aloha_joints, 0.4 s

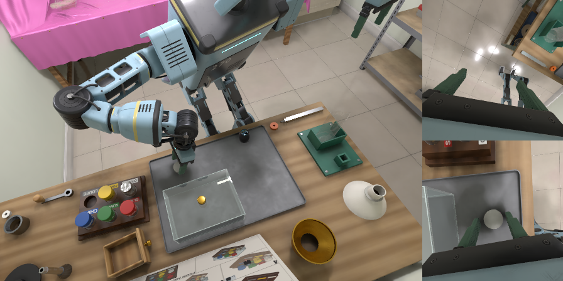R joints -29 102 47 137 77 -95 -25, 337 -404 39, -4 -33 -94, -99 12 0, 56. L joints 19 122 32 113 126 -93 36, 395 366 282, 0 0 -100, 0 -100 0, 110. Torso joints 365. Base. Camera 733 -456 769, -47 24 -85, 55 83 -8
[0.328, 2.125, 0.557, 1.972, 2.194, -1.622, 0.629, 1.00, -0.505, 1.786, 0.825, 2.396, 1.345, -1.652, -0.429, 0.51, 0.365, 0.000, 0.000, 0.000]

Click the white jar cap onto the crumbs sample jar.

[0.328, 2.125, 0.556, 1.971, 2.194, -1.622, 0.629, 1.00, -0.539, 1.804, 0.798, 2.388, 1.308, -1.611, -0.409, 0.51, 0.365, 0.000, 0.000, 0.000]
